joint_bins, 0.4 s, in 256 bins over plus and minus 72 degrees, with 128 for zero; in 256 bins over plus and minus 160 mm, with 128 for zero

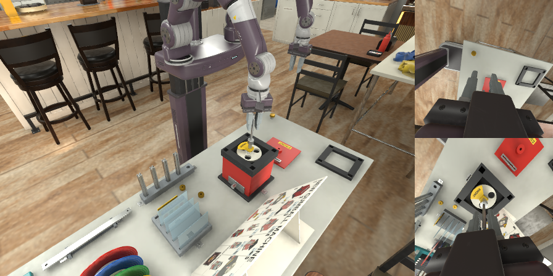R joints 1 29 32 83 0 35 -141, 481 -196 297, 0 0 -100, 63 77 0, 19. L joints 23 19 23 116 0 21 70, 354 313 321, 0 0 -100, 100 5 0, 30. Torso joints 861. Base. Camera 835 -742 772, -57 52 -64, 69 73 -2

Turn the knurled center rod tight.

128 128 128 128 128 128 105 0 128 128 128 128 128 128 128 81 128 128 128 128
